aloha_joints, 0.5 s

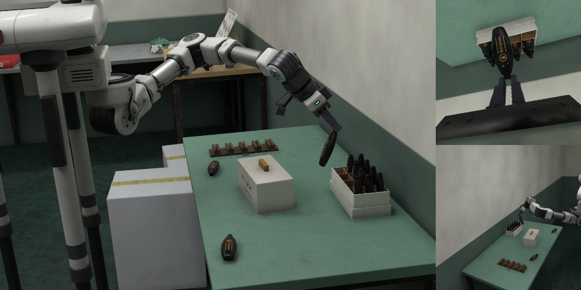R joints -50 108 86 111 106 69 112, 827 -66 237, 62 -2 -79, 2 100 0, 12. Torso joints 643. Base. Camera 365 -1486 708, 9 94 -33, 99 -12 -6
[-0.869, 1.892, 1.501, 1.936, 1.855, 1.211, 1.963, 0.11, 0.643, 0.000, 0.000, 0.000]

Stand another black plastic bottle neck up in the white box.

[-0.856, 1.825, 1.622, 2.033, 2.341, 1.122, 1.690, 0.00, 0.643, 0.000, 0.000, 0.000]
